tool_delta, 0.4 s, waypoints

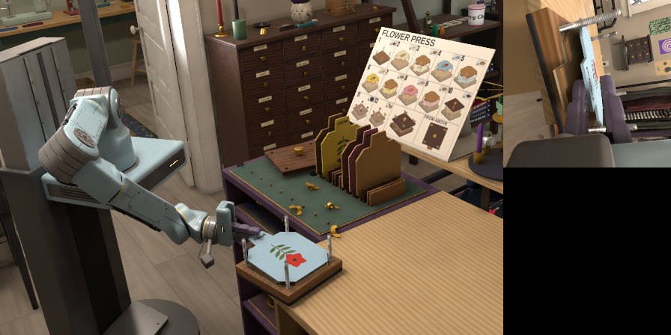R -66 735 1183, 94 9 -33, 6 -99 -9, 13. Base. Camera 788, -4 42 90, 100 10 0

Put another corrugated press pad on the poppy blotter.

R517511483506503502500
